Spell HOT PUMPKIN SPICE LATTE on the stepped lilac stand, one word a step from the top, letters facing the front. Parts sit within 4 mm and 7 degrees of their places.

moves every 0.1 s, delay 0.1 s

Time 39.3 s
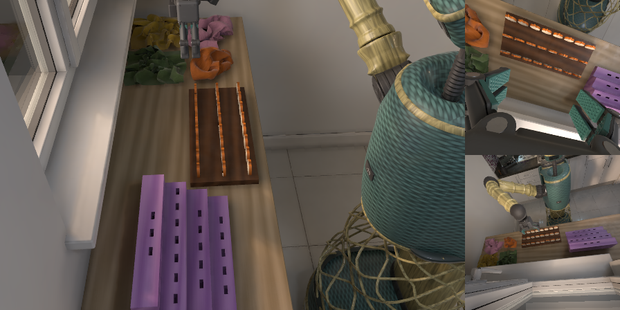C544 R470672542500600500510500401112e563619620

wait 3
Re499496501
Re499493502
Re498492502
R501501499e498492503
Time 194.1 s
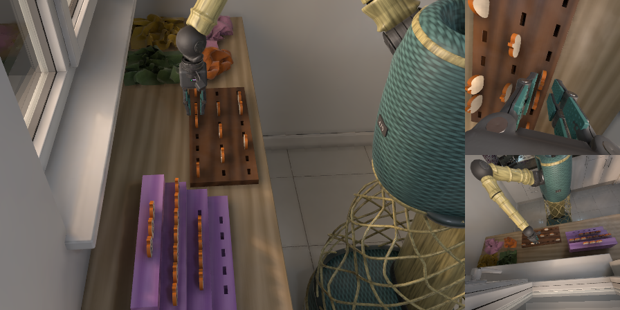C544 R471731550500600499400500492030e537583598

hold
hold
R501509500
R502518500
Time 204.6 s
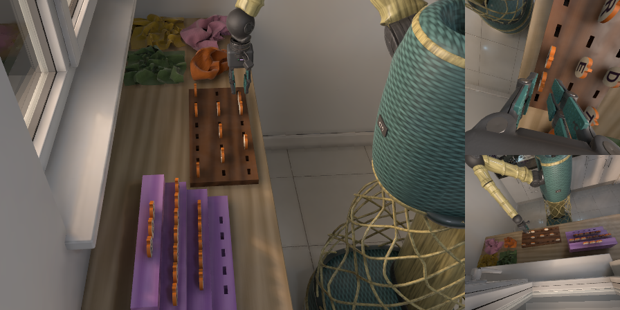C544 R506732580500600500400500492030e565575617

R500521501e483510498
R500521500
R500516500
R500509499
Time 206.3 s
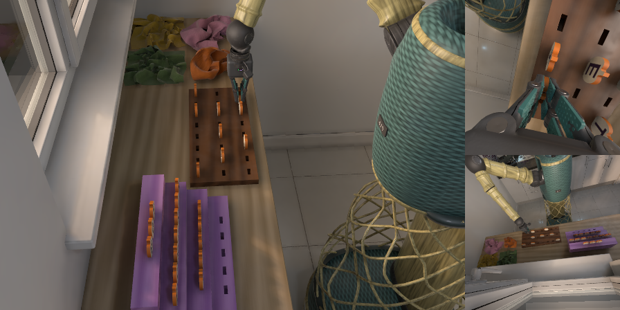C544 R506741581500600500400500492007e556579614

R500460490e531483506
R499461475500500500500e520481494
R499470459e502482481
R498483448e486484469
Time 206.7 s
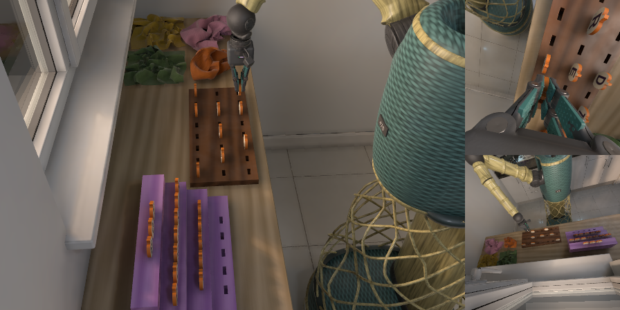C544 R506725574500600500400500492007e567573615

R497493445e477488464
R498499444e473492461
R499501444e472494459
R498502444e473495457
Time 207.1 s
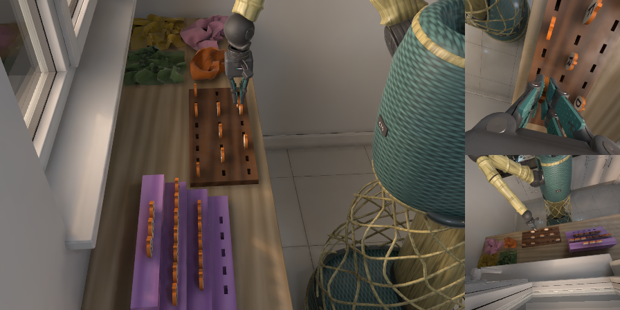C544 R505722550500600501400500492007e558566599

R497503443e475497456
R497503443e476499456
R498503443e478500456
R498502443e480501456
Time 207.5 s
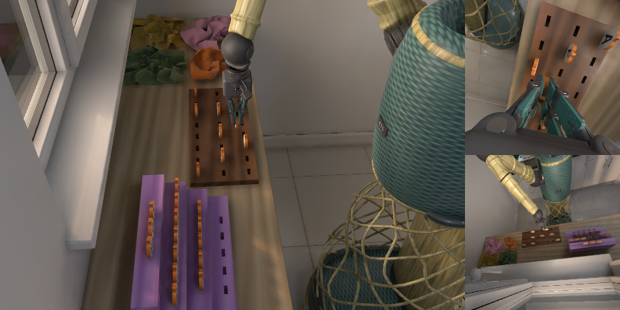C544 R504723526500600501400501492007e546564579

R498502443e482502456
R497502443e483504457
R497503443e485505457
R497503443e486507458
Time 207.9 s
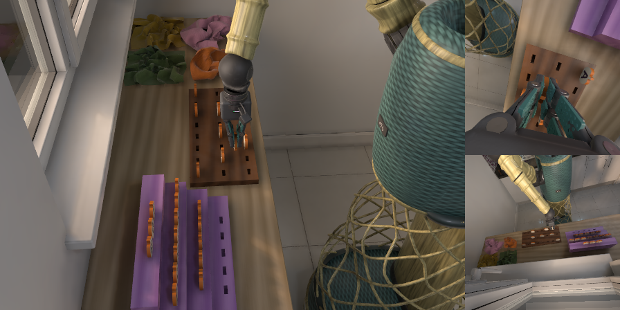C544 R503724502501600501400501492007e538565559

R498502442e489506456
R498502443499501501500e496503447
R497503443
R497503443e500506448
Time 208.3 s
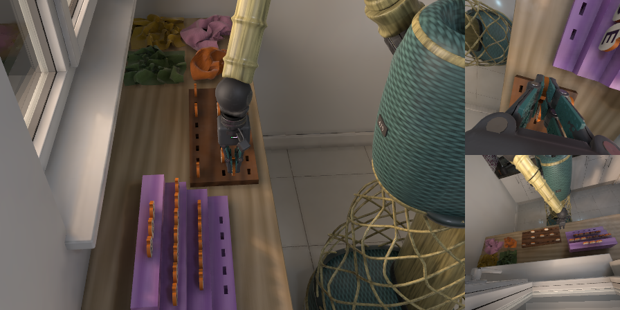C544 R502725477500600501400500493007e534566538

R497502444e502506449
R498502444e500509455
R498502443e497512461
R497503444e497515464
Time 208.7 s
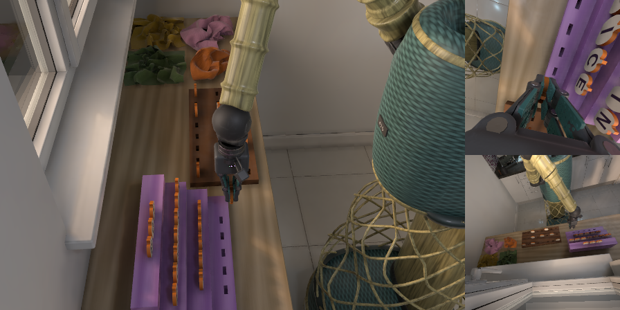C544 R500726453500600501400500493007e534569516

R497502444e497516465
R498502444e498516466
R498502445e499517465
R498503445e500519465
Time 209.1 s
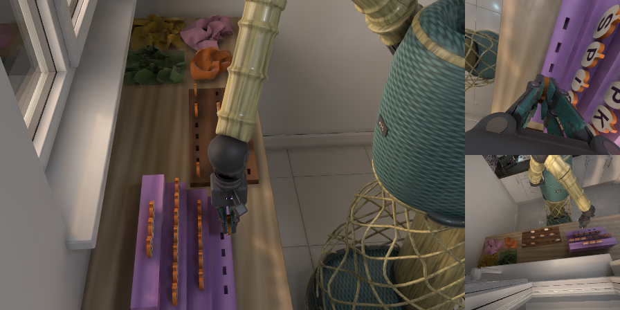C544 R499727428500600500400500493007e533576500

R498505445e497522468
R498508448e492527473
R498511453e485532482
R498514467e485529487
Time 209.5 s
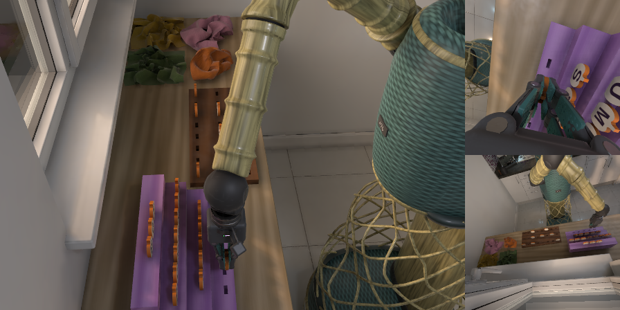C544 R498730405500600500400500493007e531586486

R499515481e488522493
R500511493e492513497
R500507498e496506499
hold
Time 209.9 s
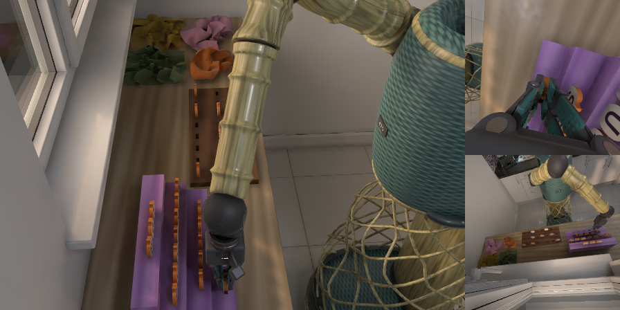C544 R498735398500600500400500493007e526596483

R500502501
hold
hold
hold
R501500500
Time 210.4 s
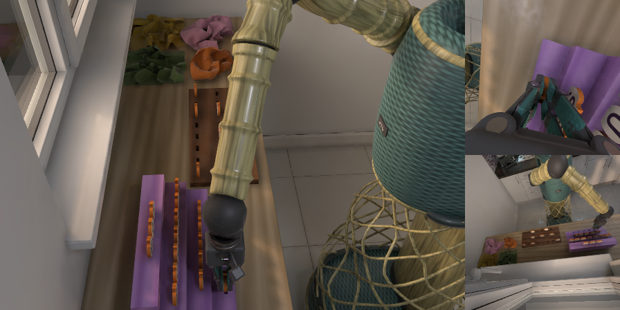C544 R498736398500600500400500493007e525597483

R501502500
R501503501
R501504501
R501504501
R501504500
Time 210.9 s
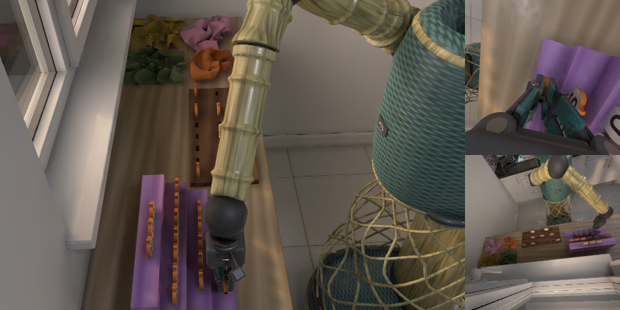C544 R498737398500600500400500493007e525597482

R500504500
R500505500
R500505500
R500505500
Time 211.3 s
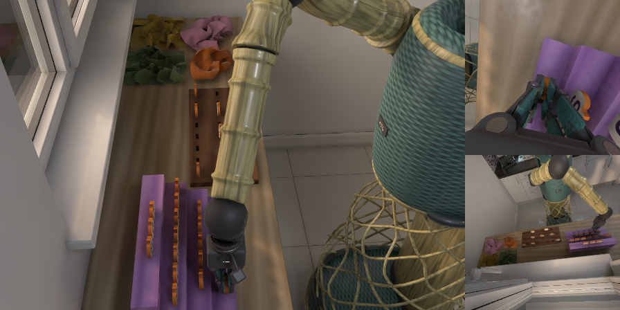C544 R498739398500600500400500493007e525598481

R500505500
R500505500
R501504500
hold
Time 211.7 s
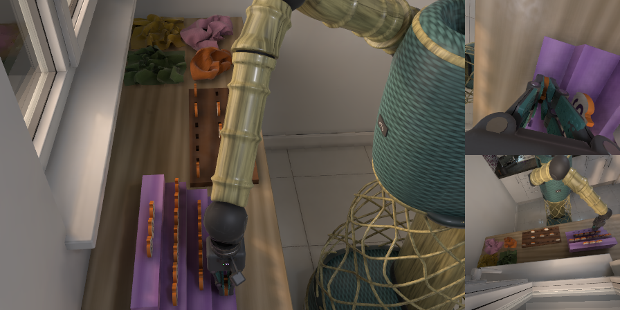C544 R498741398500600500400500493007e525599480

hold
R500500500
hold
R500500500500500500514
hold
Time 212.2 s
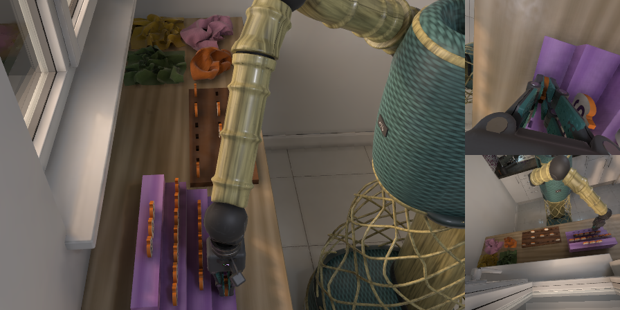C544 R498742398500600500400500493007e525599480

hold
hold
R500494500
R500484500e501492507
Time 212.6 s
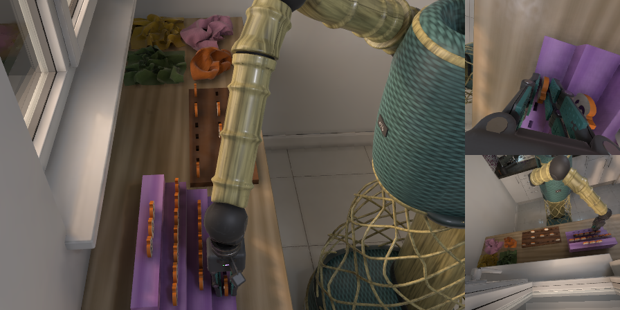C544 R498742398500600500400500493021e525599480

R499472505e502484515
R497460513e504475524
R494458524e504471532
R492467537e501473538
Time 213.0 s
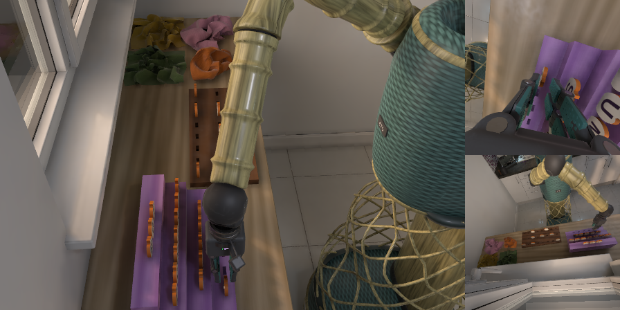C544 R497728402500600500400500493021e526592486

R489480547500500499509e497479541
R487491552e495484541
R486497553e495489539
R487501553501499500500e496490536
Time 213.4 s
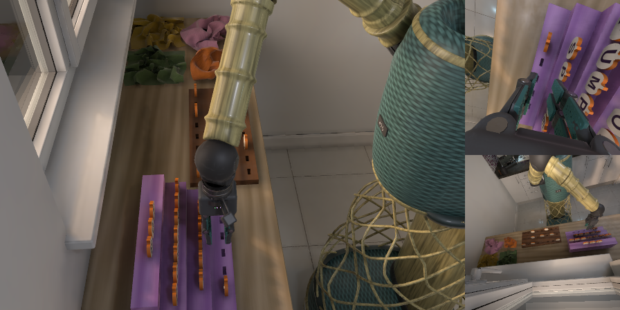C544 R493721422500600499400500493030e526582503

R487502553e503486527
R487502552
R488502552
R487503553e498495536
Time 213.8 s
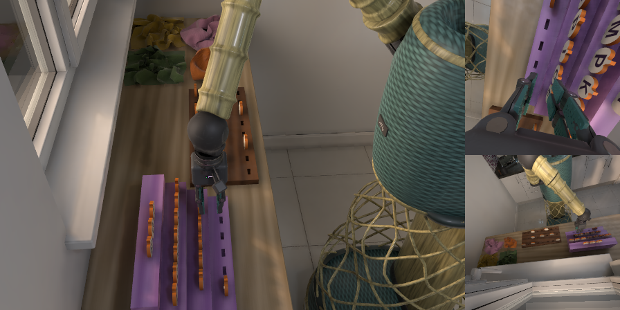C544 R487722445500600499400500492030e526577517

R486502553e497497539
R487502553e498498539
R488503553e499499538
R488504552e500500538
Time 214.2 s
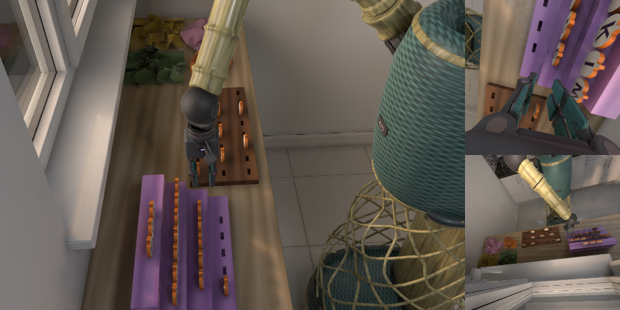C544 R482723468500600499400500492030e526575534

R487506550e499502535
R488510547e498505532
R491513537
R495515523
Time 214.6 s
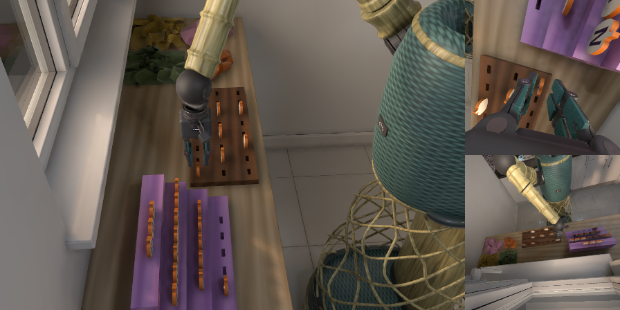C544 R477726490500600499400500492030e525576550

R497512511
R499507504
R500502500
hold
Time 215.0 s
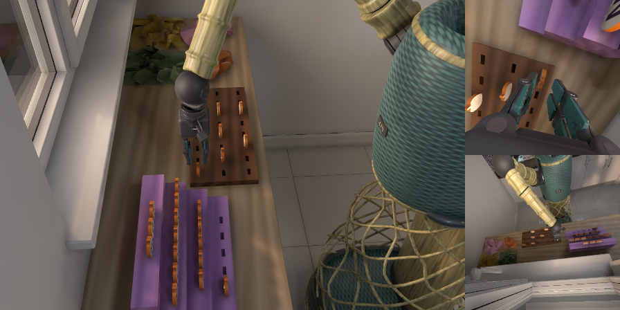C544 R475731494500600500400500492030e524579553

hold
hold
R501509499
R502519498
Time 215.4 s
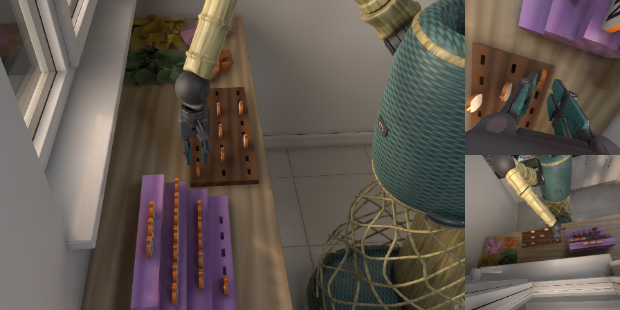C544 R476731494500600500400500492030e524579552

R501524498e488513491
R500523499
R501518500
R501511500
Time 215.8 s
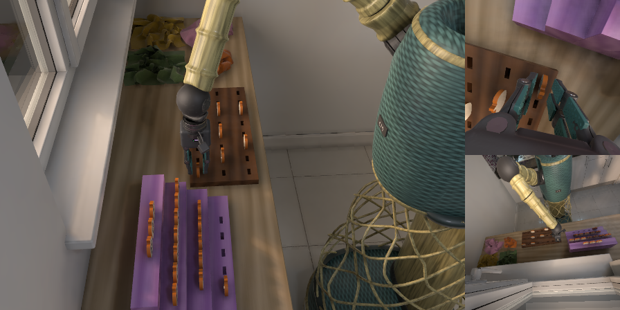C544 R476741494500600500400500492030e519583548

hold
hold
R501500500500500500470
hold
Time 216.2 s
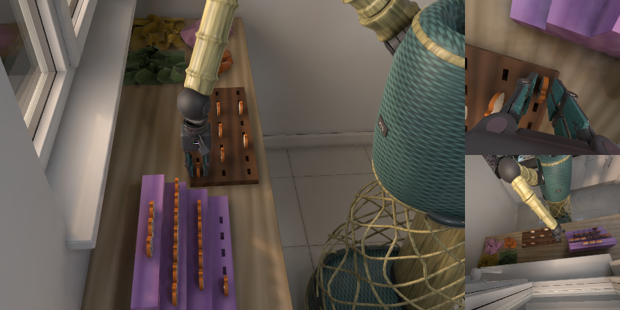C544 R476743494500600500400500492030e518585547

hold
hold
R500498500
R500492500
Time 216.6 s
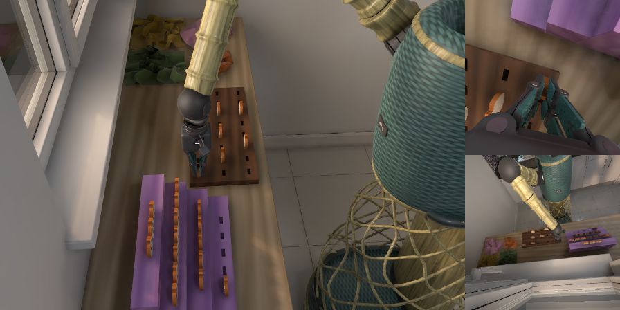C544 R476743494500600500400500492007e518585547

R500483499
R501470495e513485512
R503460488e516481512
R507460475e516481499
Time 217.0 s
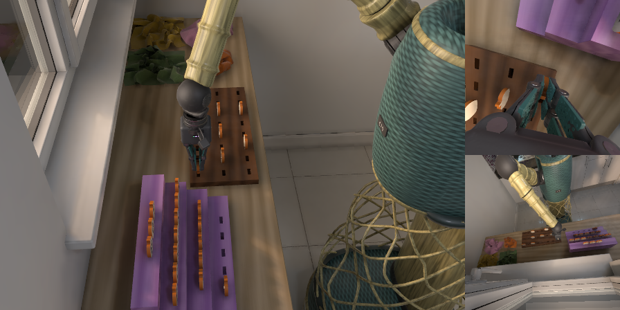C544 R476733492500600500400500492007e521581549

R511468461e512484483
R513481451e506491470
R513491446e502497463
R514500446e500502459
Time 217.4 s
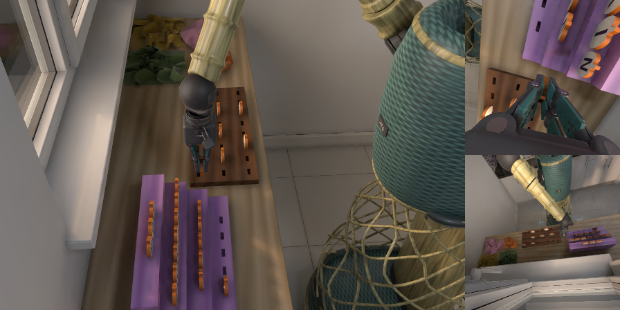C544 R481721475500600501400500492007e527574543

R515503446e499505458
R514503445e500506458
R515503444e501507458
R514504445e501508459
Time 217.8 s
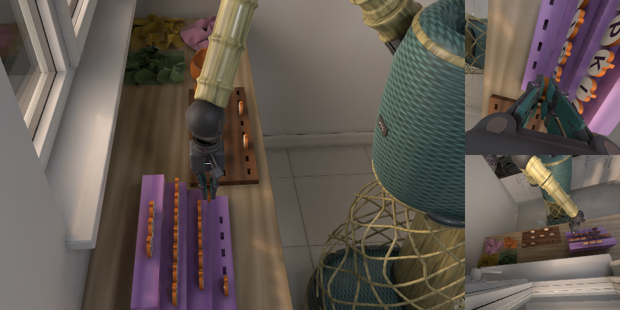C544 R487722451500600501400500492007e527575524

R514504446e502509459
R514505446e503511459
R515508447e504514459
R513515450e502518460
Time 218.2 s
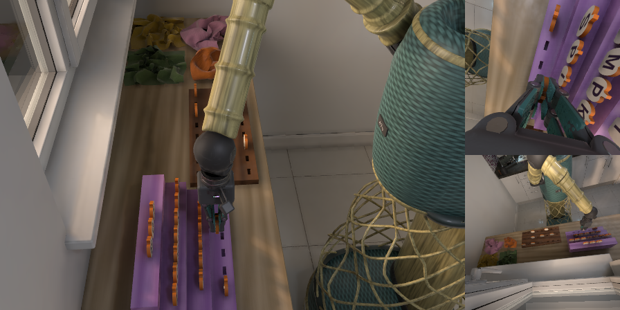C544 R493724427500600501400500492007e527579506

R511520457e501520463
R507522472e499518473
R504520487e497514484
R501514497e497508493
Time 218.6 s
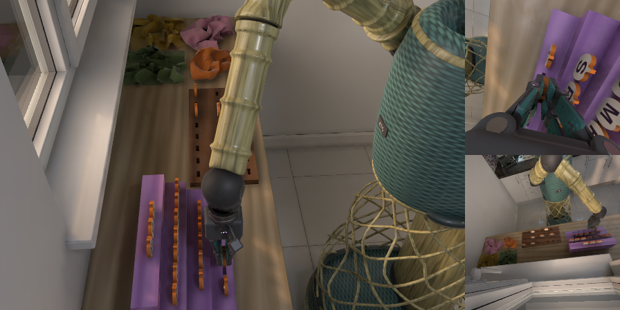C544 R497733411500600501400500492007e528588490

R500507500e499504497
R500503500e500502499
R500501500e500500499
hold
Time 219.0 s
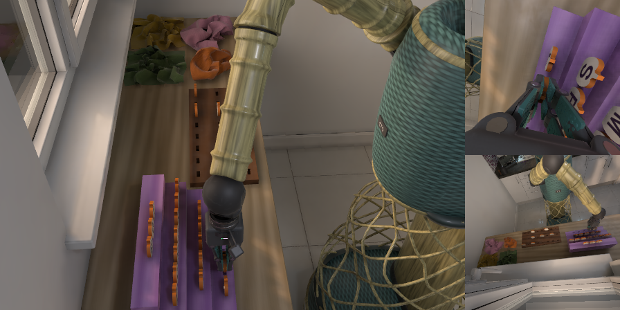C544 R497736411500600500400500492007e527590488

hold
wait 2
R500501500
R501503500500501500500
R501504499
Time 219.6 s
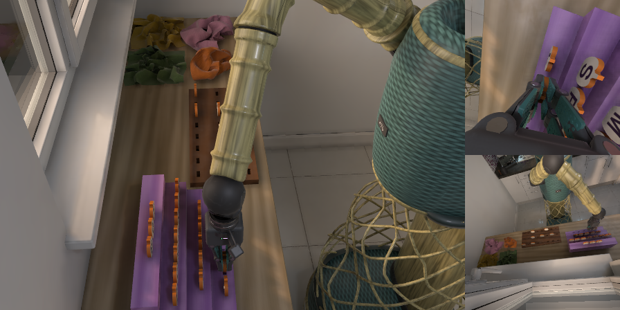C544 R497736411500600500400500492007e527590488

R501504499
R500505500
R500505501
R500505501
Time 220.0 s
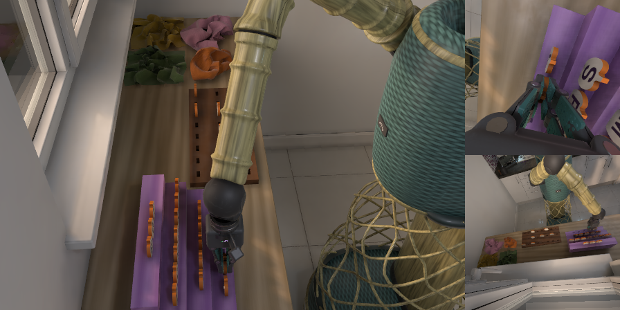C544 R497738411500600500400500493007e527591486

R500506500
R500505500
R500505500
R500504500
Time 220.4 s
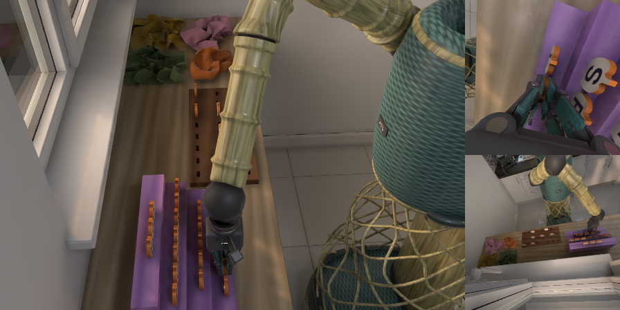C544 R497741411500600500400500493007e526593486

Re498502501
hold
hold
R500500500500500500514
